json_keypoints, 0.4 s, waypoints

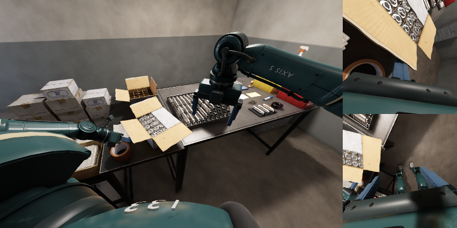R 440 50 346, 0 0 -100, 0 -100 0, 110. L 348 393 116, 55 -49 -68, -16 -86 49, 0. Camera 105 39 604, 69 35 -63, 45 -89 0
{"right": {"points": [439.4, 50.1, 465.8, 439.6, 115.1, 345.8, 439.5, -14.9, 345.8]}, "left": {"points": [282.0, 451.6, 197.6, 346.3, 384.5, 120.9, 349.5, 401.7, 111.2]}}

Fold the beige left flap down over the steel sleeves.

{"right": {"points": [439.8, 49.5, 465.6, 439.9, 114.6, 345.6, 439.8, -15.4, 345.5]}, "left": {"points": [332.9, 431.4, 260.9, 397.1, 364.7, 183.9, 400.3, 381.9, 174.2]}}
